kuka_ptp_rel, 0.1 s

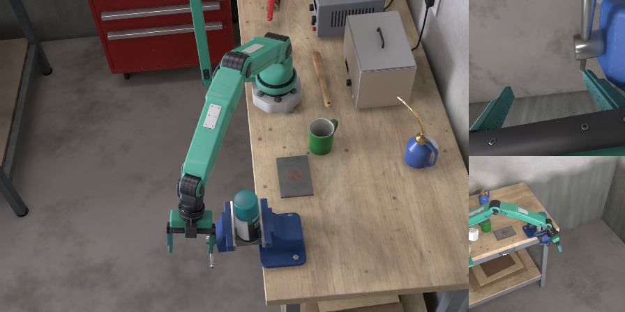R joints 26 52 64 44 -25, 607 -298 72, 29 -14 -94, 5 99 -14, 100. Camera 1437 -114 1564, -61 -2 -80, 6 100 -7

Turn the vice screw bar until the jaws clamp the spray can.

PTP_REL {A1 0.60, A2 -3.88, A3 6.05, A4 -4.46, A5 -0.19}
